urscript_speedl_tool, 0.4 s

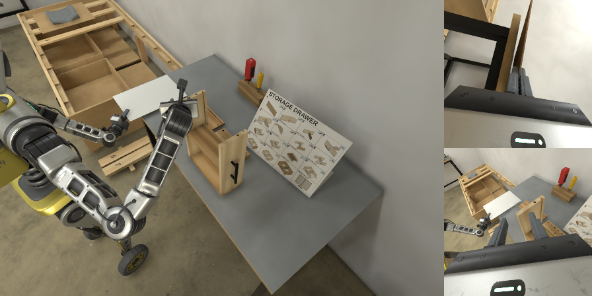R -139 569 617, -12 46 88, 99 0 14, 45. L -529 984 984, 21 2 98, 1 -100 1, 3. Base. Camera 1001, 0 80 60, 100 0 0

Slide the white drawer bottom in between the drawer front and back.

speedl(in_tool([0.000, 0.000, 0.000, 0.00, 0.00, 0.00]), a=5) # right
rq_move(151) # right
speedl(in_tool([-0.091, 0.118, 0.061, -0.04, -0.30, 0.04]), a=5) # left
rq_move(255) # left
set_base([0.000, 0.000, 0.000])
